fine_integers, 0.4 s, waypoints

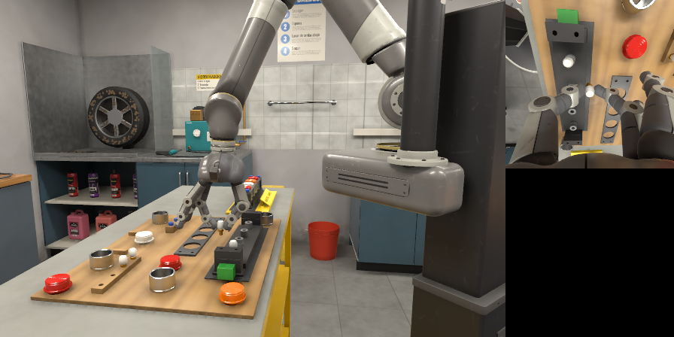R 360 300 108, 3 4 -100, 67 74 6, 13, tips 0 -19 175, 30 95 176, 0 17 177, -30 98 175. Base. Camera -387 689 369, 83 -54 -15, -55 -84 -1
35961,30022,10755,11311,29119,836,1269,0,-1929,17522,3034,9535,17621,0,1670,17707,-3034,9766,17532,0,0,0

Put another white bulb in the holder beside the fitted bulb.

35416,25224,9619,11311,29135,729,0,0,-698,17045,3034,9419,17673,0,-210,16915,-3034,9513,17557,-2,0,3
